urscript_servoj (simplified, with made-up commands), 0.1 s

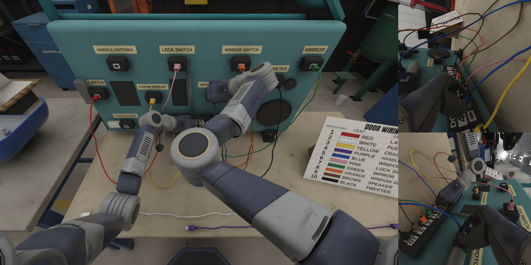R joints -42 84 81 76 -30 -89 -139, 648 -63 309, 67 1 -74, -5 100 -3, 2, tips 17 35 124, 15 61 125, 7 45 63, -10 43 56, -22 42 51. L joints 3 38 -13 64 46 -63 -105, 654 58 134, 66 -4 -75, 6 100 1, 3, tips 17 -34 124, 16 -61 125, 7 -45 63, -10 -43 56, -21 -42 51. Torso joints 592. Base. Head 0 48. Camera 109 1 712, 67 0 -74, 0 -100 0
right: servoj([-0.7280, 1.4657, 1.4220, 1.3307, -0.5234, -1.5593, -2.4223])
right: rq_move(249)
right: set_thumb([0.017, 0.035, 0.124])
right: set_index([0.015, 0.061, 0.125])
right: set_middle([0.007, 0.045, 0.063])
right: set_ring([-0.010, 0.043, 0.056])
right: set_little([-0.022, 0.042, 0.051])
left: servoj([0.0538, 0.6621, -0.2227, 1.1136, 0.8049, -1.1014, -1.8405])
left: rq_move(246)
left: set_thumb([0.017, -0.034, 0.124])
left: set_index([0.016, -0.061, 0.125])
left: set_middle([0.007, -0.045, 0.063])
left: set_ring([-0.010, -0.043, 0.056])
left: set_little([-0.021, -0.042, 0.051])
set_torso([0.592])
set_base([0.000, 0.000, 0.0000])
set_head([0.0005, 0.8383])

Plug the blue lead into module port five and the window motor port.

right: servoj([-0.6906, 1.4603, 1.4226, 1.2697, -0.5169, -1.5293, -2.4164])
right: rq_move(255)
right: set_thumb([0.018, 0.065, 0.111])
right: set_index([0.022, 0.031, 0.111])
right: set_ring([-0.010, 0.044, 0.055])
right: set_little([-0.021, 0.041, 0.051])
left: servoj([0.0476, 0.6991, -0.2179, 1.0472, 0.8172, -1.0783, -1.8654])
left: rq_move(255)
left: set_thumb([0.017, -0.057, 0.115])
left: set_index([0.019, -0.039, 0.116])
left: set_little([-0.021, -0.042, 0.052])
set_base([0.000, 0.000, 0.0001])
set_head([0.0035, 0.8373])
